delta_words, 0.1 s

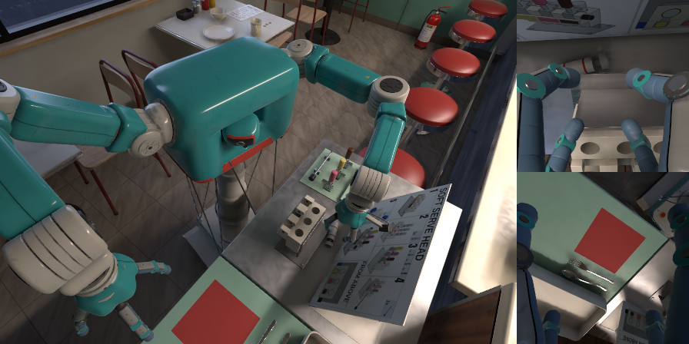R -200 500 116, 0 100 0, 75 0 66, 126, tips 0 -73 123, 72 0 123, 0 72 123, -72 0 123. L 270 700 356, 0 100 0, 11 0 -99, 56, tips 0 35 123, 34 0 123, 0 -34 123, -34 0 123. Base. Camera 1699, 3 79 62, 100 -4 0

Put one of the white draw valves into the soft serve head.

R right 0 L right 0 close 14t500492500i514500501m500508500r508500500 B500500500
